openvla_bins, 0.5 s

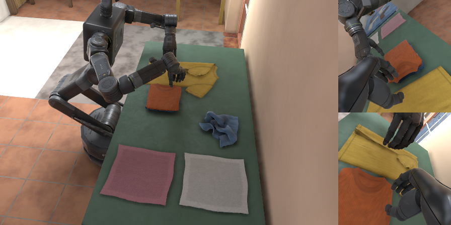R 22 -163 1585, -3 73 68, 36 -63 69, 36, tips 15 21 124, 21 72 125, 4 72 125, -12 73 122, -28 75 109. L -15 -300 1689, -2 79 61, 7 -61 79, 37, tips 15 -21 124, 21 -72 125, 4 -73 125, -13 -73 122, -28 -75 109. Base. Camera 1878, 2 -73 -68

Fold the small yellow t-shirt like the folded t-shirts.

210 139 156 128 123 122 96 128 128 128 128 128 128 128 128 128 128 128 128 128 128 128 71 163 151 140 128 127 98 128 128 128 128 128 128 128 128 128 128 128 128 128 128 128 128 128 128
